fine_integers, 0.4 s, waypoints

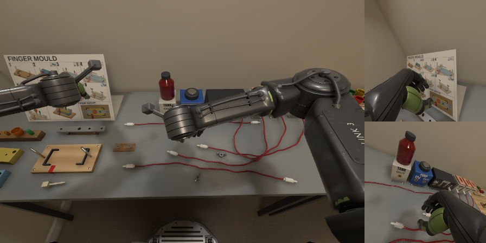R 413 -9 121, 1 10 -100, 89 -46 -3, 24, tips 15 27 124, 21 67 125, 4 67 125, -13 67 121, -28 69 110. L 536 366 218, 45 7 -89, -56 -75 -35, 25, tips 15 -27 124, 21 -66 125, 4 -67 125, -12 -67 121, -27 -69 109. Base. Head 0 50. Camera 101 3 574, 64 0 -77, 0 -100 0
41284,-866,12066,-26190,-15922,-956,2435,1545,2738,12443,2096,6665,12523,397,6682,12514,-1268,6710,12138,-2767,6882,10952,53576,36586,21838,-26758,9731,-6027,2474,1489,-2691,12424,2116,-6645,12486,397,-6685,12524,-1244,-6715,12144,-2737,-6866,10928,0,0,0,1,8714

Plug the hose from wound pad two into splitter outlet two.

40297,3536,6580,-24864,-18324,-830,2438,1530,2681,12501,2093,6659,12524,399,6669,12512,-1270,6704,12141,-2763,6898,10953,53580,36517,21919,-26750,9740,-6037,2505,1478,-2639,12431,2116,-6670,12516,401,-6709,12527,-1247,-6703,12148,-2709,-6864,10929,1,3,2,2,8711
